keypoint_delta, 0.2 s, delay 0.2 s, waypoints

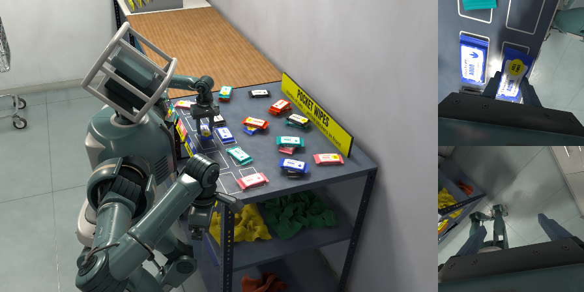R -34 815 753, -1 100 0, -15 0 -99, 110. L -51 1014 1525, -1 100 -1, -95 -1 -32, 42. Base. Camera 1065, 0 58 81, 100 -1 0

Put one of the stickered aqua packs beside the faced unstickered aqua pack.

R500499500500501500500501500 L499530503508500496498499498 B500500500
